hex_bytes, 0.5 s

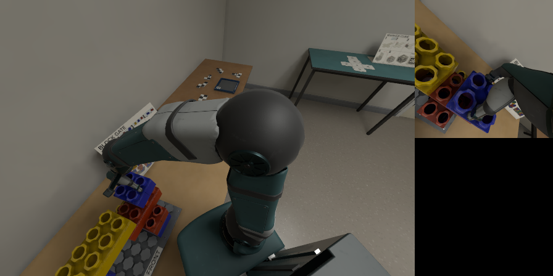R -291 546 237, 21 97 -9, -91 23 35, 83, tips 14 -1 125, 21 97 127, 5 97 125. Base. Camera 856, 0 75 66, 100 0 0

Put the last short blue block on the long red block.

7DC8398F47FD7E67DC4A7800800800800800800800800800800800800
